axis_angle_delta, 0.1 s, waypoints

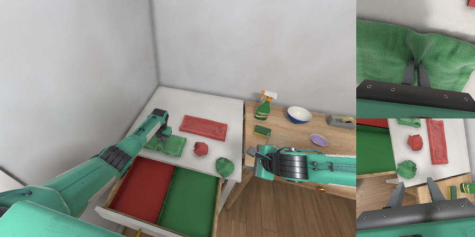R 564 -144 999, 50 38 -78, 84 -1 54, 50. L 721 289 778, 0 0 -100, -5 -100 0, 9. Base. Head 16 44. Camera 134 22 1586, 69 20 -70, 28 -96 0

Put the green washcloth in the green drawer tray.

right position: 0.1 0.0 -0.1; rotation: 0.26 -0.97 -0.02 0.4
left position: -0.1 0.1 0.0; rotation: 0.06 0.56 0.83 0.5; gripper: 0.6
base: 0.0 0.0 0.0
head: 0.1 0.0
